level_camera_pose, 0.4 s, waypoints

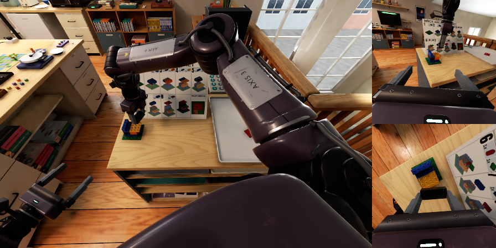R -219 493 442, -8 100 3, 35 0 94, 62. L -377 486 172, 36 19 91, 93 0 -37, 110. Base. Head -31 51. Camera 616, 0 78 63, 100 0 0
R445623361492600503535500594062 L406622293536519591593500463110 B500500500 E500500

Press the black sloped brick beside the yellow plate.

R434625359492600501506500600053
